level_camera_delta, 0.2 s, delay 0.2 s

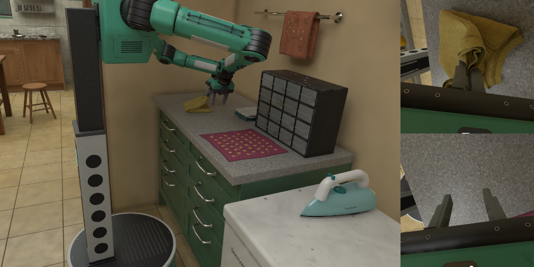R 114 446 1534, -13 94 31, 95 4 30, 51. L 51 505 1798, -60 79 -15, 77 62 18, 5. Base. Camera 1485, 2 38 93, 100 -5 0

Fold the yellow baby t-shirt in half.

R500500500 L510526502497501515497 B500500500
